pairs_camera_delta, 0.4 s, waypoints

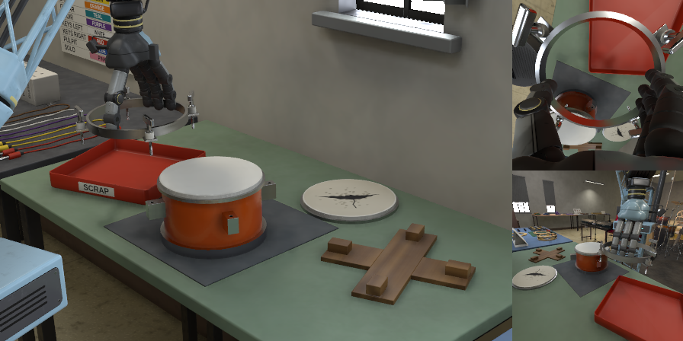R -253 -122 1799, 3 92 38, 44 -36 82, 149, tips 0 -86 176, 30 90 176, 0 86 178, -30 89 176. Camera 1555, -3 -93 -37

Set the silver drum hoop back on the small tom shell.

position x=+62 y=+24 z=-69 rotation rx=-0.2 ry=-0.3 rz=-0.1 grip=+3 thumb thumb_x=+0 thumb_y=-24 thumb_z=-11 index index_x=+0 index_y=+18 index_z=-8 middle middle_x=+0 middle_y=+0 middle_z=+0 ring ring_x=+0 ring_y=+18 ring_z=-8
